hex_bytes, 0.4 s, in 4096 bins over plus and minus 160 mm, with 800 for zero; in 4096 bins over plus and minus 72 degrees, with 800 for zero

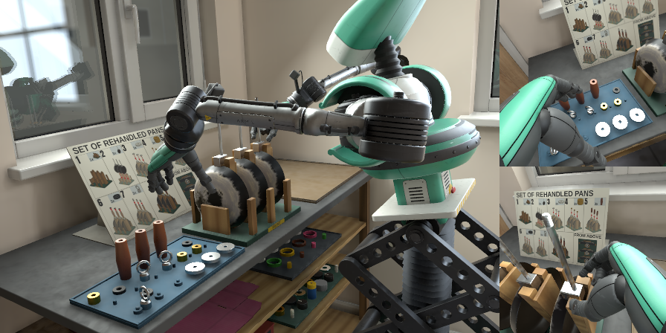R 21 254 1367, -41 72 -56, -83 -3 56, 23, tips 13 20 125, 15 72 126, 6 43 74, -10 40 66, -22 39 59. L -141 258 891, 24 90 35, 83 -1 -55, 96, tips 15 12 123, 21 -106 124, 4 -106 125, -13 -107 122, -28 -104 102. Base. Camera 490, -1 25 97, 100 6 0

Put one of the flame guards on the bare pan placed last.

6BE71F4B981A89280CC8181E81C7FF800800800800800800800800800800800800800800800800800800000800800800800800800800800800800800800800800800800800800
